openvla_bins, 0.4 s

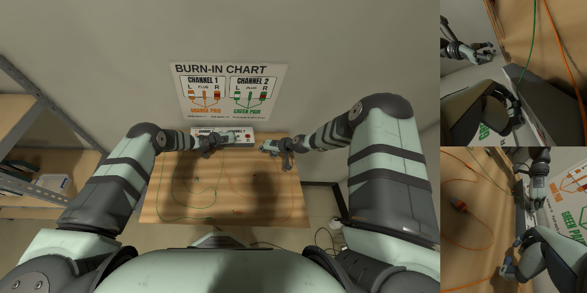R 222 34 794, 8 43 90, -84 -45 29, 13, tips 14 21 91, 14 57 92, 5 37 62, -9 34 56. L 45 -62 837, 14 -42 90, -99 -12 10, 4, tips 14 -27 90, 16 -49 92, 5 -38 54, -8 -36 48. Base. Head 0 57. Camera 724, 0 -54 -84

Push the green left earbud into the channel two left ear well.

128 128 128 128 128 128 41 128 128 128 128 128 128 128 128 128 128 128 128 128 128 129 128 128 128 0 128 125 127 129 131 127 128 128 127 128 128 127 128 128 128 128 128
